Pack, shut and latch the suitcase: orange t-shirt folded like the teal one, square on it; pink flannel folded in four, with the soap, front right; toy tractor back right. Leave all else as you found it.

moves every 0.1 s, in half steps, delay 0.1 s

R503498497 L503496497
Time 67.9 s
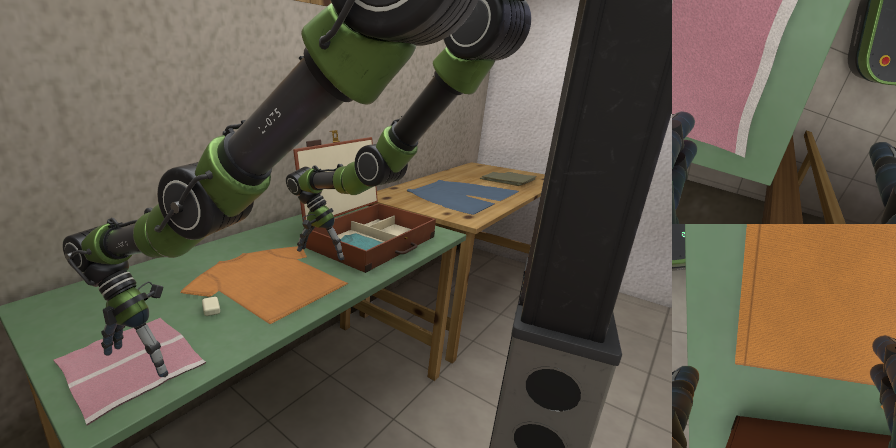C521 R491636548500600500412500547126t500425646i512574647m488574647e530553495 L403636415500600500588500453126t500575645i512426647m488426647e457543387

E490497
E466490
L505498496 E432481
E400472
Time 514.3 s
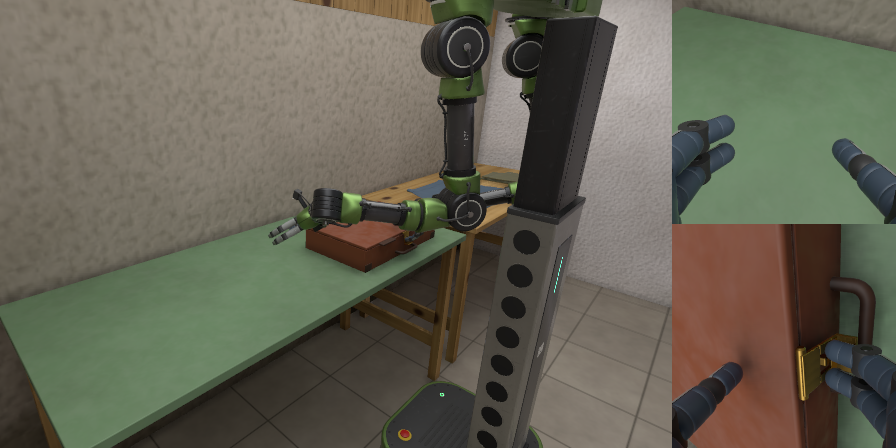C521 R568644616458582539560557444062t500460645i512539647m488539646e679573563 L466610520429559538549502587074t500546646i512455647m488455647e582580495

R498500504
R497500503
R497500503
R497500503
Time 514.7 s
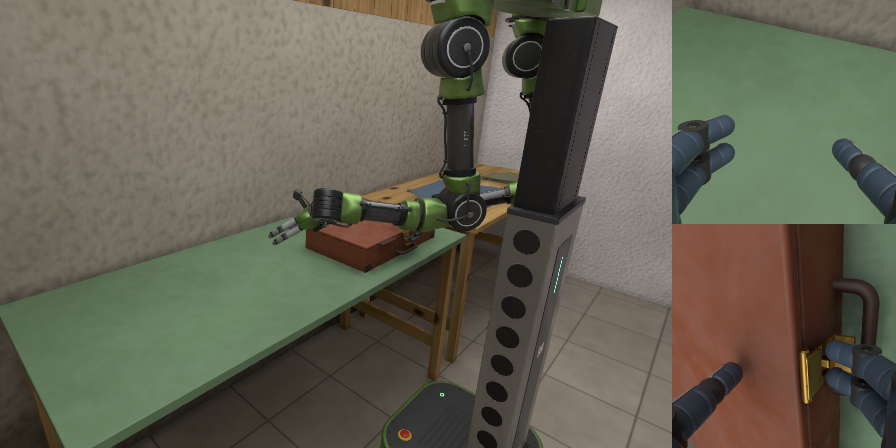C521 R568644616458582539560557444062t500460645i512539647m488539647e678573563 L466610520429559538549502587074t500546646i512455647m488455647e582580495

R497500503
R496500504m500499499
R496500504503500500500
R496500504
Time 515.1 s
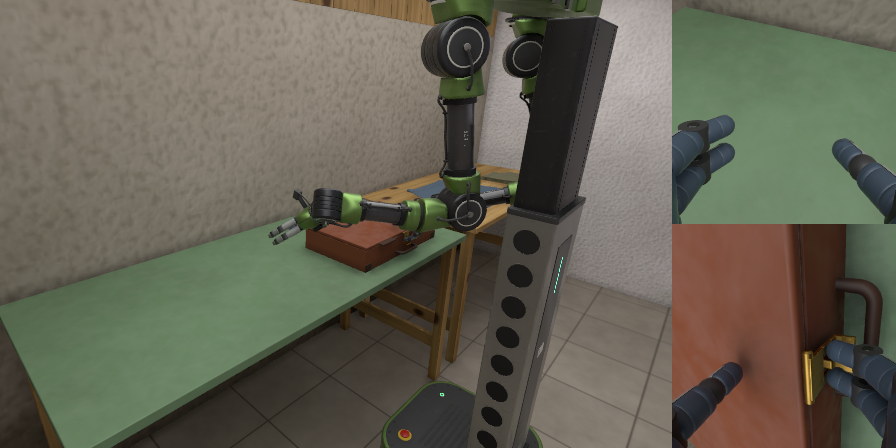C521 R568644617458582539560557444063t500460645i512540646m488540646e677574563 L466610520429559538549502587074t500546646i512455647m488455647e582580495

R496500504
R496500504500500500500i500497500m500497500
R496500504
Rm500496500
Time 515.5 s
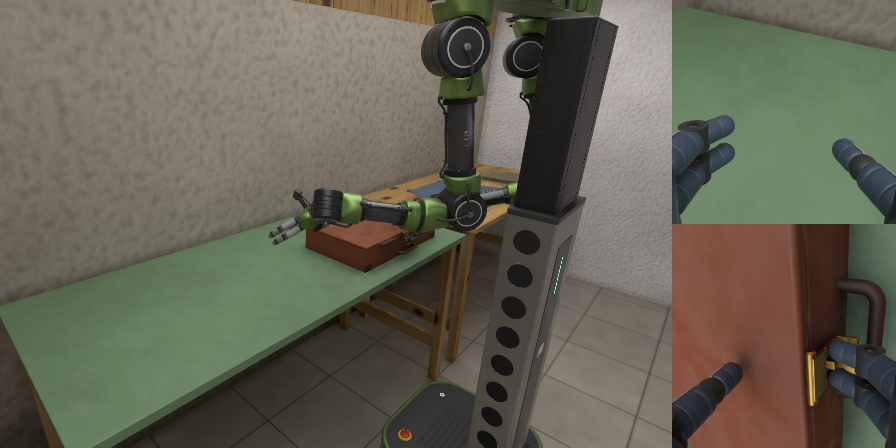C521 R567644617458582539560557444064t500460645i512542646m488541646e677574563 L466610519429559538549502587074t500546646i512455647m488455647e582580495

Ri500495501m500495501
hold
Rm500494501
R500500500i500494500
Ri500493500m500493500
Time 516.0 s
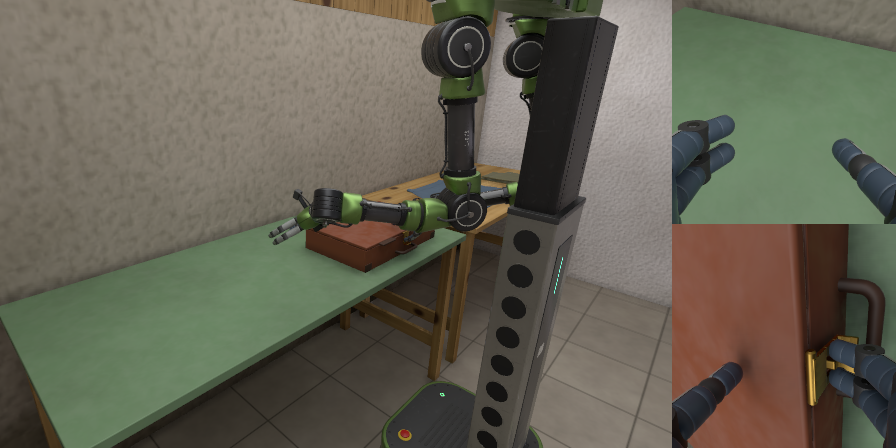C521 R567644617459582539561557444064t500460645i512541647m488541647e677574563 L466610519429559538549502587074t500546646i512455647m488455647e582580495

hold
R497500503
Ri500494499
hold
Rm500494499
hold
R496498504
R494498505
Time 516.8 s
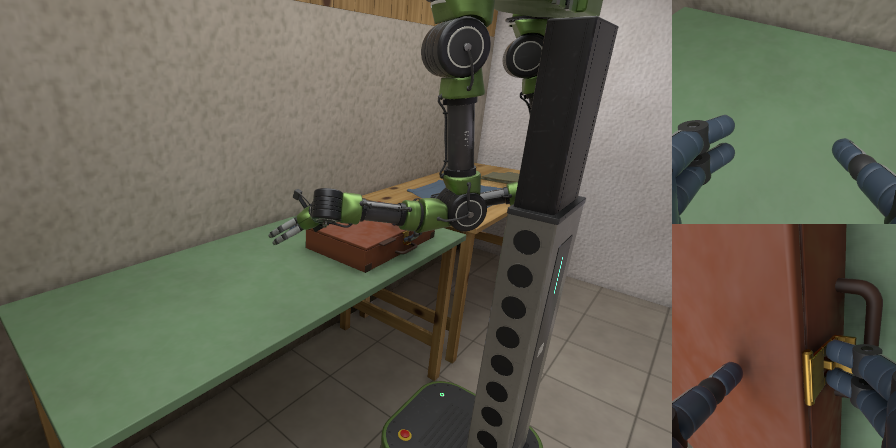C521 R568644617459582539561557444062t500460645i512539647m488539646e677574563 L466610519429559538549502587074t500546646i512455647m488455647e582580495

Rm500494500
R493498504
R493500504
Ri500494500
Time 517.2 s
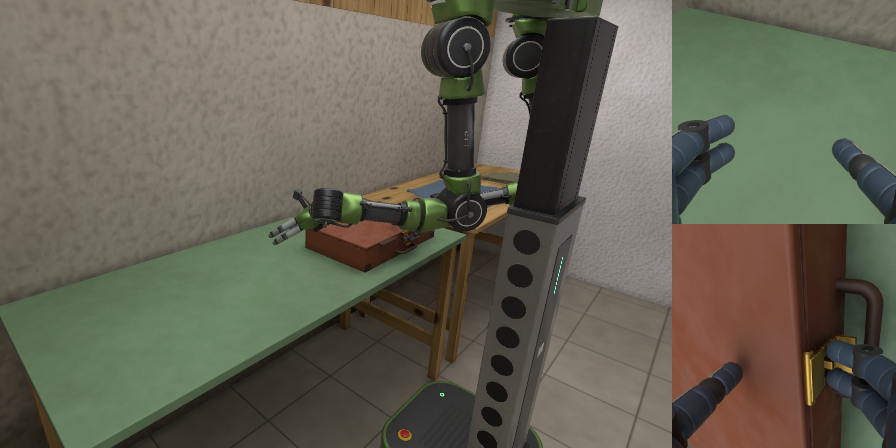C521 R567644617459582539561557444063t500460645i512540646m488539646e677574563 L466610519429559538549502587074t500546646i512455647m488455647e582580495

R494498505
hold
R494498505i500493500
hold
hold
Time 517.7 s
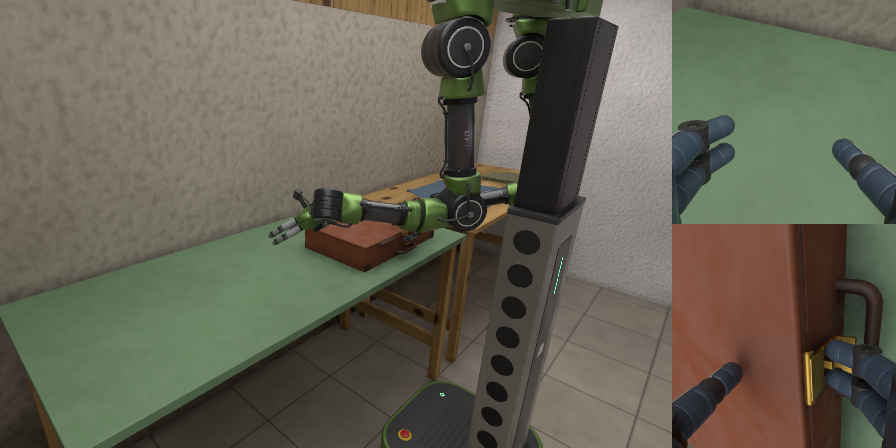C521 R567644617459582539561557444062t500460645i512539647m488539647e676574563 L466610519429559538549502587074t500546646i512455647m488455647e582580495

R496500504
hold
Ri500494499
hold
Rm500494500
R497498503
R500498500
R504496493
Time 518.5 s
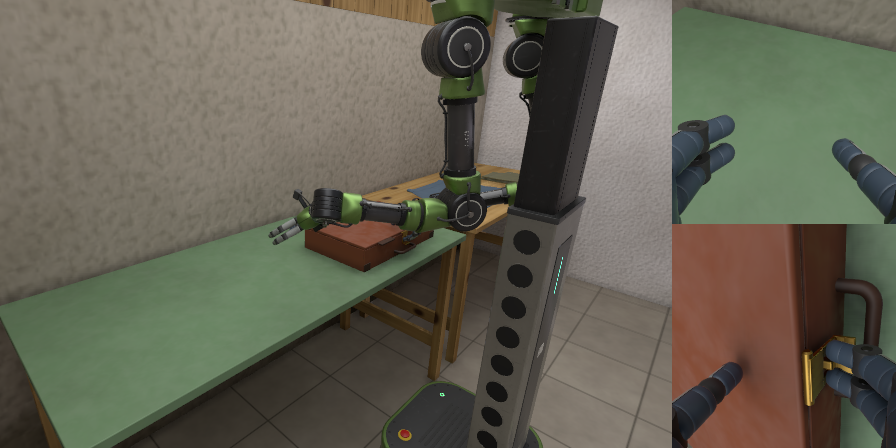C521 R567644617459582539561557444062t500460645i512539646m488539647e676574563 L466610519429559538549502587074t500546646i512455647m488455647e582580495

R510494485
R511494476500500503500i500495500
R505496473m500499499
R495496472i500501501m500504500
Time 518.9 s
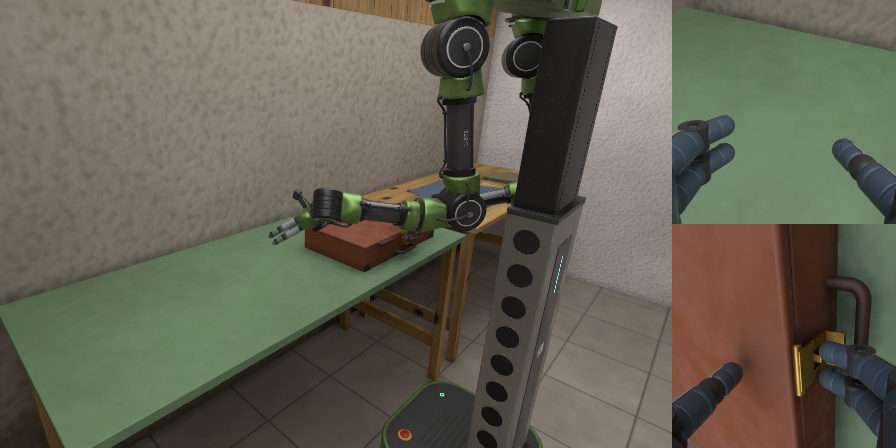C521 R568643614458582539560557444057t500460645i512533646m488534647e679573565 L465610520429559538549502587074t500546646i512455647m488455647e582580495

R486496470501500501500i500505500m500505500
R477496467i500505500
R472498464i500504500
R467498462
